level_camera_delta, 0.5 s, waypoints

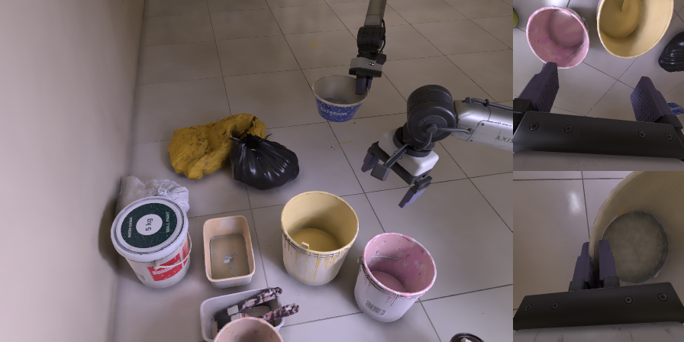R 356 682 1046, -11 80 -59, -93 -28 -22, 7. L 265 534 493, -13 99 3, -55 -10 83, 94. Base. Camera 953, 0 71 70, 100 0 0

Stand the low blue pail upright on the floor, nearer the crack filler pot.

R519538509500516500493 L500500500 B501500500
